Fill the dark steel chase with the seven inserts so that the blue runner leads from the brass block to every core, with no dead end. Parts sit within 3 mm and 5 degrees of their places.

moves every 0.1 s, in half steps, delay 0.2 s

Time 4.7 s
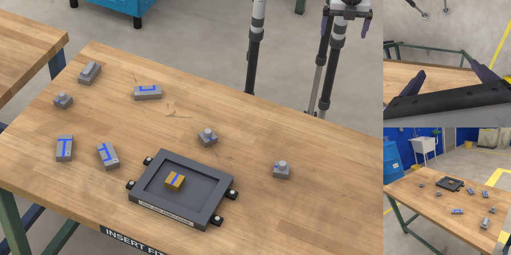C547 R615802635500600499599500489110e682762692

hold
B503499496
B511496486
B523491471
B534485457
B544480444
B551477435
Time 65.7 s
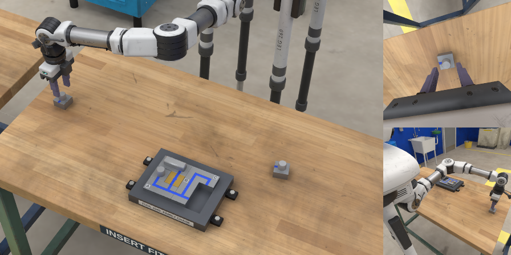C547 R399845619501600500547500588044e485779596

R498530498500504502500
R500532500
R500530500500502500500
R500522500
hold
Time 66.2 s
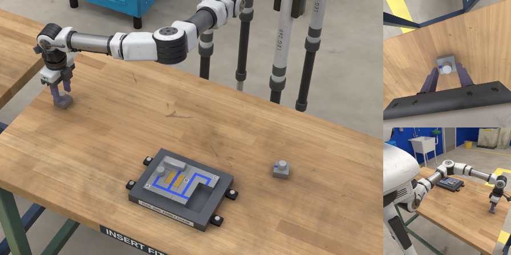C547 R398851619500600500549500587044e485781596

hold
R500500500
hold
R500500500500500500468
hold
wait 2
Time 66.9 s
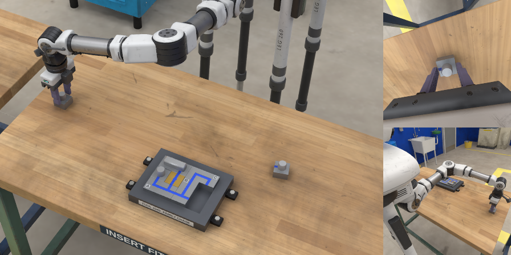C547 R398853619500600500550500587044e485783596

hold
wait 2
R500492500500498500500
R504478498500496500500
R513450489500488500500
R530422475500476500500
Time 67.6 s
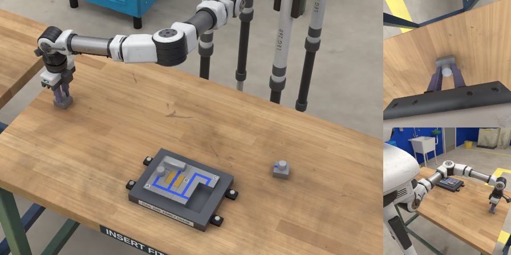C547 R398853619500600500550500587024e485783596

R550406459500460500500
R570408441500444500500
R585428429500432500500
R591456424500426500500
R595480422500424500500
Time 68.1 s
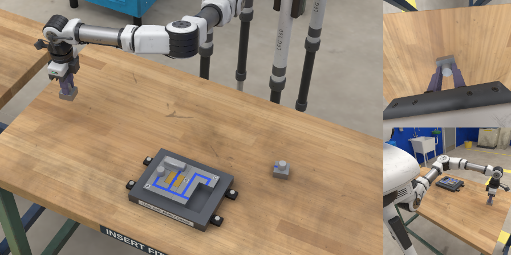C547 R405838613500600500531500595024e496772593

R595492422500422500500e597498484
R595496422500422500500e595512484
R595498422500424498500e590510491
R594496420500424498500e587492501
R595496422500424500500
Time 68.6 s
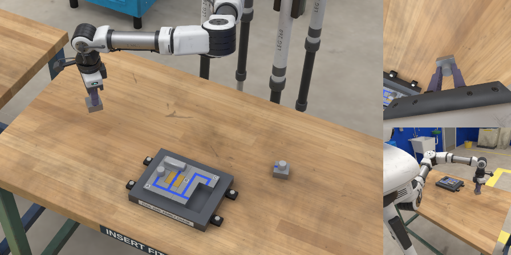C547 R430831591499600500460500592024e521768588

R595496422498424500500
R595498422498424500500
R595498422500424500500e571516509
R595498422500422500500e567524507
R595498422500422500500
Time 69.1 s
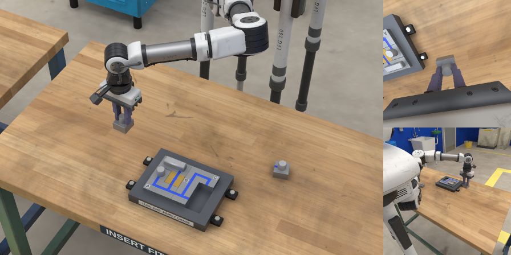C547 R453831571500600500412500547024e542766590

R595496422500424498500
R595496424500424498500
R593496422500424498500
R593496422498424500500
R595496424498424500500
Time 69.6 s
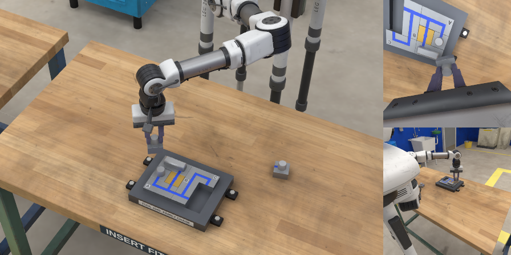C547 R477831550500600500402500482024e556768592

R593500426498426500500
R589504427500428500500
R576518436500438500500
R559534452500452498500
R535540470498470498500
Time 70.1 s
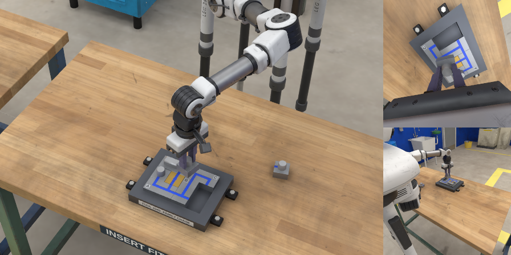C547 R499831530500600500433500425024e563768595

R517532486498486500500
R506520495500496500500
R502508500
hold
R500498500
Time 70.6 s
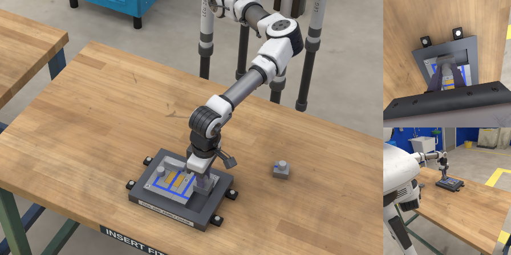C547 R508839523500600500454500411024e564773594

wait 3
R498500502
R498504500
R498508500
R500510500
R500510500
